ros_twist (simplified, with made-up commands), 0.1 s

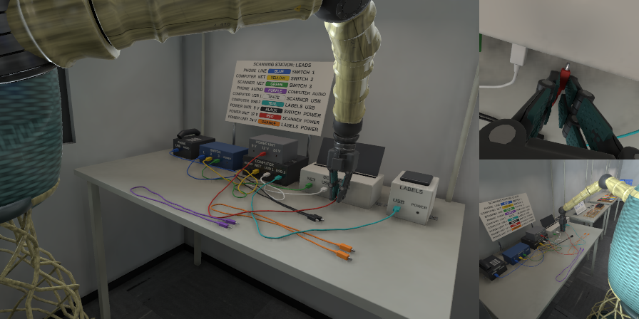R 840 -451 825, 1 1 -100, 6 -100 -1, 11. Base. Camera -68 -806 1188, 73 62 -27, 66 -75 4

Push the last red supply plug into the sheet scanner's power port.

twist: {linear: {x: 0.024, y: 0.001, z: 0.001}, angular: {x: 0.00, y: 0.00, z: 0.00}}
gripper: {position: 0.000}
cmd_vel: {linear: {x: 0.000, y: 0.000}, angular: {z: 0.00}}
